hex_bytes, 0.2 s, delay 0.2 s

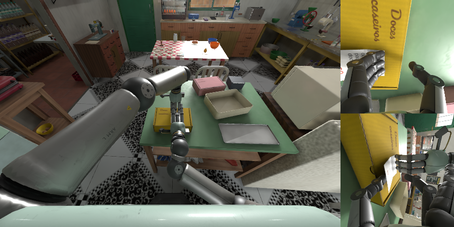R 39 539 420, 0 37 93, 0 -93 37, 39, tips 0 -33 144, 23 100 131, 0 24 146, -23 98 133. L 33 566 554, 0 100 6, 0 -6 100, 55, tips 0 36 145, 23 -36 147, 0 -37 147, -23 -36 147. Base. Head 0 49. Camera 661, 0 75 66, 100 0 0

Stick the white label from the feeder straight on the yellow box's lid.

8017F373180080080084C8007A08008008008008008628018008008008007F77F880080080094180080080080080C805800810801800800800800800800800800
